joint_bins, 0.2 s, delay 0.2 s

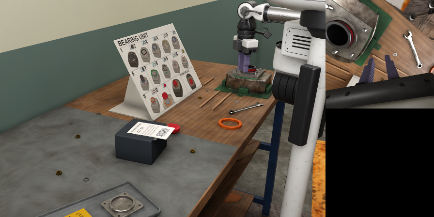R joints 89 106 -83 105 -72 93 128, 635 -269 969, 0 0 -100, -93 36 0, 26. Torso joints 578. Base. Camera -245 845 1360, 72 -58 -38, -63 -78 0

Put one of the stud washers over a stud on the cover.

129 121 126 141 120 125 110 61 128 128 128 128
